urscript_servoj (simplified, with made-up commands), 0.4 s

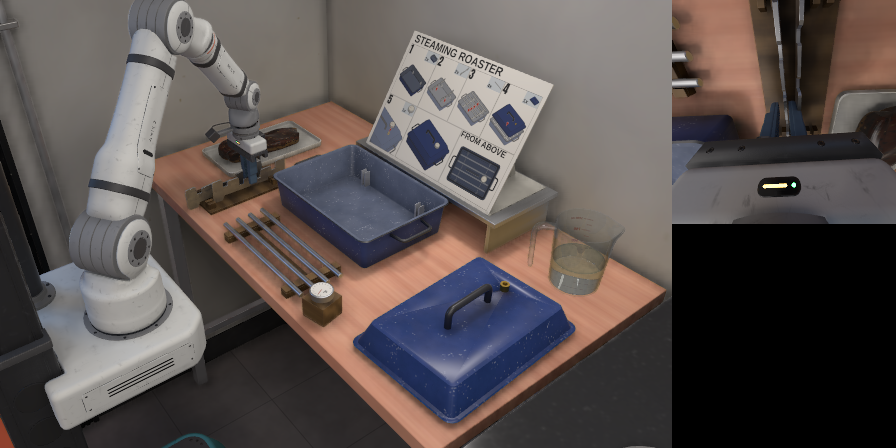R joints -33 35 104 0 41 31, 505 293 903, 0 0 -100, -4 100 0, 13. Torso joints 503. Base. Camera -194 -1014 1781, 49 66 -57, 80 -60 -2
servoj([-0.5803, 0.6121, 1.8090, 0.0041, 0.7226, 0.5378])
rq_move(225)
set_torso([0.503])
set_base([0.000, 0.000, 0.0000])

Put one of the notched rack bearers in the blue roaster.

servoj([-0.5813, 0.6228, 1.8063, 0.0041, 0.7152, 0.5387])
rq_move(255)
set_base([0.000, 0.000, 0.0001])
